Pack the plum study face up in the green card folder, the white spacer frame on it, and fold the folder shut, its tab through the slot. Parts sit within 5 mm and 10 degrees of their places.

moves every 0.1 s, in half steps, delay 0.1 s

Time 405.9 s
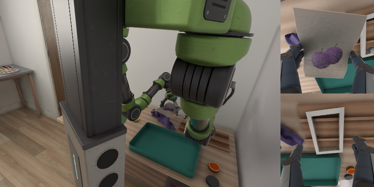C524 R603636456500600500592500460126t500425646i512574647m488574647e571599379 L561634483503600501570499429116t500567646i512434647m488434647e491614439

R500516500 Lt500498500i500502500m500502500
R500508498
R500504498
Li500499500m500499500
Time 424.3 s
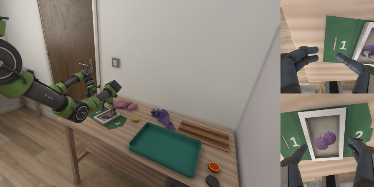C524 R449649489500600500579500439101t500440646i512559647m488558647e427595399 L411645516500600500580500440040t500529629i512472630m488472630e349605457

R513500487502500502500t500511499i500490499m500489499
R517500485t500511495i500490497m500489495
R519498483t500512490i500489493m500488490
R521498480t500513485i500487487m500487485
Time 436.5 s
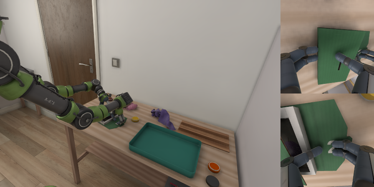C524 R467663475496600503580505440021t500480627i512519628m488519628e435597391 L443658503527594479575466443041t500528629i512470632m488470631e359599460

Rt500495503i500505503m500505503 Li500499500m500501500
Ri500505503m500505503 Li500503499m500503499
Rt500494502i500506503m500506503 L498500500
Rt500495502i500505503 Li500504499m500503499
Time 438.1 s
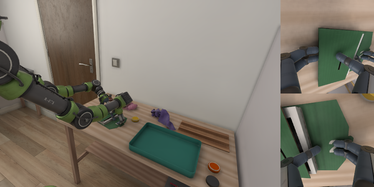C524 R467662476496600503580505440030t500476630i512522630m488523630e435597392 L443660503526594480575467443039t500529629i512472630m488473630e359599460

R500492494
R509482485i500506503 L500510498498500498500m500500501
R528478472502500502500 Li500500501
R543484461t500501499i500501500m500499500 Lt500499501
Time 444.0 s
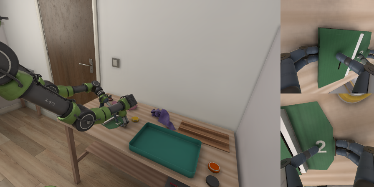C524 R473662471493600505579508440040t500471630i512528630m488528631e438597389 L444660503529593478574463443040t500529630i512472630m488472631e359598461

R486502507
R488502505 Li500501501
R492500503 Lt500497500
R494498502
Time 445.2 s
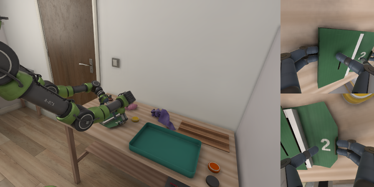C524 R470657472494600504579507440042t500471630i512530631m488530631e437598389 L444660503529593478574464443040t500529629i512472631m488472631e359598461

R477460516i500495498
R471460520500498500500i500494498m500495498
R466464525m500494498 Li500503500
R460468529 Lm500503500
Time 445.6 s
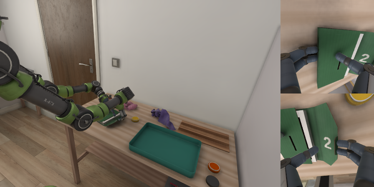C524 R468651474495600504579507440042t500471630i512530631m488529631e435598390 L443660504529593478574463443040t500528629i512471631m488471630e359598461

R456476531i500494499
R456484531i500495499
R456492531 Lt500499501m500503500
R456500531i500498500 Lm500503500
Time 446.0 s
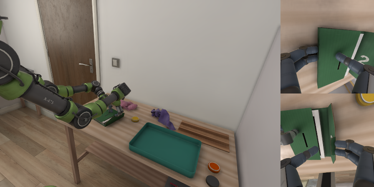C524 R461647479495600504580507440037t500471630i512525629m488525629e433597392 L443660504529593478574463443040t500529629i512471631m488471631e359598461

R456506531i500500501m500501501
R464500525502500502500 Li500503499
R481484511504500506500i500502502m500503502
R511470491511500513500i500502502 Li500503499m500503499
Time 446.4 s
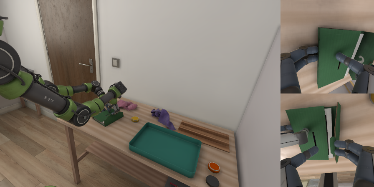C524 R455647484494600504580507440037t500471630i512525630m488525630e431596395 L443660504529593478574463443040t500529630i512472631m488472631e359598461

R547468464516500521500i500502501m500503501
R576478442520500525500i500502500m500502500 Li500503499
R591492429520500527500
R597506425520500527500 Lm500503500
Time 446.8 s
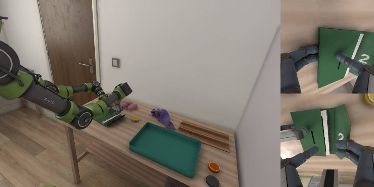C524 R461643479484598512578520441039t500471630i512527631m488528631e434597392 L443660504529593478574463443040t500529630i512472630m488472630e359598461

R597518425520500527500i500501500 Lt500498500
R589534431518502525500
R574556442516500521500
R551566458513500517500 Lt500498500
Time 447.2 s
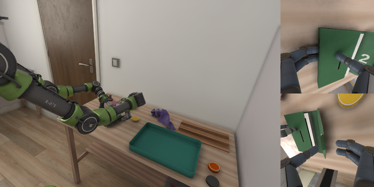C524 R476646468470593523574537444040t500471630i512528631m488528631e444597385 L443660504529593478574463443040t500529630i512472630m488472631e359598461

R526566478509500511500
R509550489
hold
R498512498
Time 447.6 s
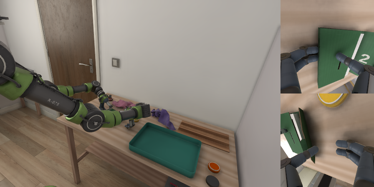C524 R481656464464589527571545446040t500471630i512528631m488528631e450593384 L443660504529593478574463443040t500529630i512472630m488472631e359598461

R498504500500500500500
hold
Li500502500
hold
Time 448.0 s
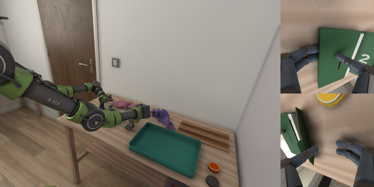C524 R481657464464589527571545446040t500471630i512528631m488528631e451592385 L443660504529593478574463443040t500529630i512472631m488472631e359598461

R498496500
R488492507
R477488516
R462484527 Lt500497500
R452484534502500502500
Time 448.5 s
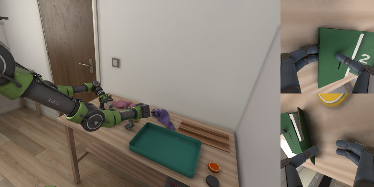C524 R480656465464589527571545446040t500471630i512528631m488528631e450593385 L444660504529593478574464443040t500529629i512472631m488472631e359598461

R447490538 Lm500502499
R445500538504500504500
R447510538
R448520534
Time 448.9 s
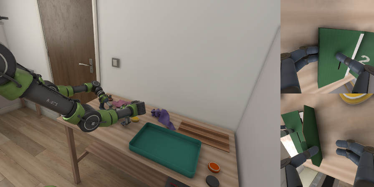C524 R472654471463589528571546447040t500471630i512528631m488528631e446595386 L444660503529593478574463443040t500529629i512472631m488472630e359598461

R456524531500500500500t500500499
R460522527498500496500
R468518522
R473514518496500496500t500498501
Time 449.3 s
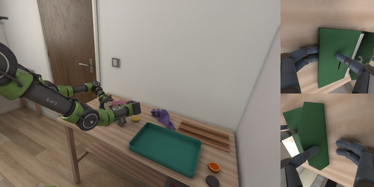C524 R465657477463588528571547447039t500472629i512528631m488528631e443595388 L444660503529593478574463443040t500529629i512472631m488472630e359598461

R477510514498500498500 Lm500502500
R479510514 Li500501499
R477510514502500502500t500498501
R479510512502500504500t500498501
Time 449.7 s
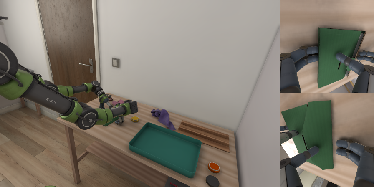C524 R461659480465590527572544446039t500472629i512528630m488528630e441595390 L444660503529593478574463443040t500529629i512472631m488472631e359598461

R479510512
R479510510t500496502i500499500 Li500502500
R481510509t500494503
R482510507
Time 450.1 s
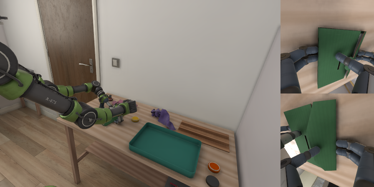C524 R460659481464589528571546447037t500475627i512528630m488528630e440595391 L444660503529593478574464443039t500528629i512471630m488472631e359598461

R484508505t500492504 Lt500499501
R484504505t500491505 Lt500500501
R484500505t500490505m500498500 Li500503499
R486496505498500500500t500489505 Lt500501501
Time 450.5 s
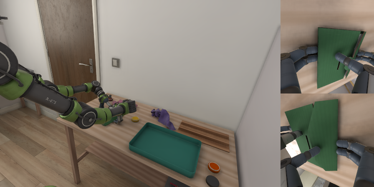C524 R459658482464589528571546447038t500475627i512529630m488529630e440595391 L443660504529593478574464443039t500527629i512471631m488471631e359598461

R486494505498500498500i500497500 Li500504499
R486492505t500492503i500496500m500497500 Lm500504499
R486492505496498494500t500503499i500497499m500497499 Lt500501502
R486492505493500492500t500509497i500496499m500496499 Lt500502502
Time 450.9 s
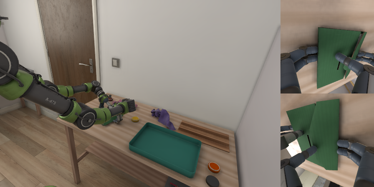C524 R458657482464589527571545446050t500465632i512531631m488531631e439596390 L443660504529593478574464443040t500528629i512471630m488471631e359598461

R488494505493500490500t500510496
R490496505493500492500t500508497 Lm500505500
Ri500493498m500493498 Li500504500
R492498503t500506498i500492498m500492498 Lt500502502
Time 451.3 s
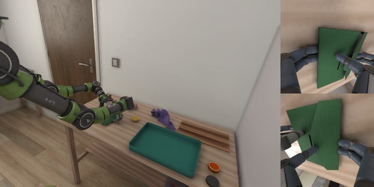C524 R457657483468592524573540445049t500468630i512534631m488534632e437597391 L443660504529593478574463443040t500528629i512472631m488471631e359598461

Lm500505499
Li500504499
R496500500
Rt500507498i500491498m500490498
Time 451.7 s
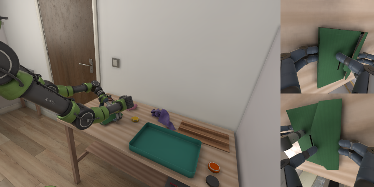C524 R456656483469592523574539444049t500468630i512534631m488534631e437597391 L443660504529593478574464443040t500529630i512472631m488472631e359598461

R498500498500500498500
R500500494496504494500t500508497i500489497m500489497
R505500490493504492500
R509502485493504492500t500510497i500489497
R515504485498502498500
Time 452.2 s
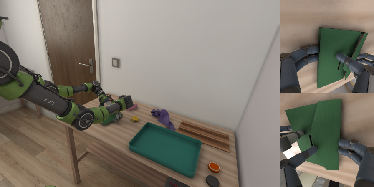C524 R457657482472594522574535442049t500467630i512533631m488533632e436598390 L443660504529593478573463443040t500530630i512473631m488473631e359598461

R517506483504502504500t500512496i500489497m500489496 Lm500503499
R519508485509500511500 Lt500498500i500499500
R517510485513500513500t500514495i500489496m500489496 Li500497501
R513510487511500513500 Lt500496499m500498500
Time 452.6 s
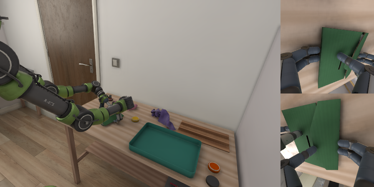C524 R459658480470592524572538443049t500466631i512532631m488531631e438598389 L444660503529593478574463443039t500532631i512475630m488476630e359598461

Rt500517494 Li500497501m500497501
Lt500495499i500497501m500496501
Rt500520492i500491497m500491497 Li500496500
Lt500495499m500496501
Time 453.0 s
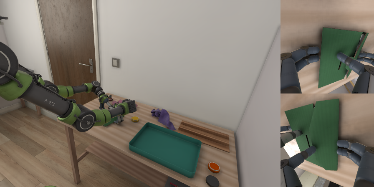C524 R460658480465590528571544445049t500464631i512530630m488530630e439597388 L444661503529593478574464443040t500532630i512474630m488474630e359598461

Rt500521492i500490497m500490497 Lt500495499
R502506496t500521491m500489496 Lt500494499i500497501
R494500502498502498500t500522491i500489496 Li500498501
R485494509496502496500m500488496 Lt500494499
R479492514
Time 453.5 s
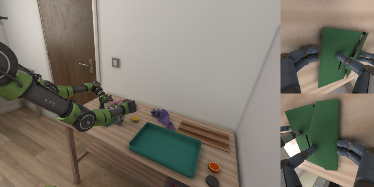C524 R460658480466590528571544445049t500464631i512530630m488530630e439597388 L444660503529593478574464443041t500530630i512471630m488472631e359598461

R479492516t500523490i500487496m500486495 Lt500495499
R481494515i500485495 Li500500501
R481494513500500498500i500484494m500483494 Lt500499500
R483494511498498496500t500522490i500482494m500482493 Lt500501501
